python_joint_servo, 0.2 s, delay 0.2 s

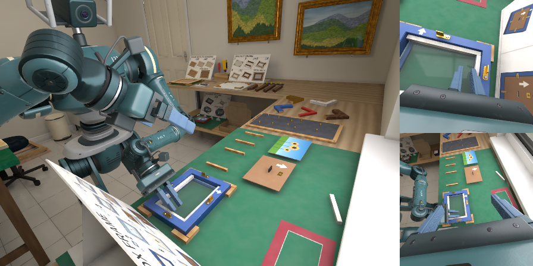R joints 82 38 -60 78 -66 80 -53, 548 -105 342, 3 74 -67, 100 2 7, 110. L joints 37 5 -75 95 -6 -89 -105, 461 -53 37, 70 1 -71, 1 -100 0, 17. Torso joints 383. Base. Camera 857 -357 496, -60 68 -42, 77 63 -9
right.servo_j([1.424, 0.666, -1.049, 1.363, -1.152, 1.398, -0.927])
right.gripper.move(0.110)
left.servo_j([0.647, 0.080, -1.307, 1.651, -0.110, -1.550, -1.824])
left.gripper.move(0.017)
torso.move(0.383)
base.move(0.000, 0.000, 0.000)

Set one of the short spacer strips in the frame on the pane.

left.servo_j([0.646, 0.087, -1.306, 1.658, -0.108, -1.547, -1.824])
left.gripper.move(0.018)
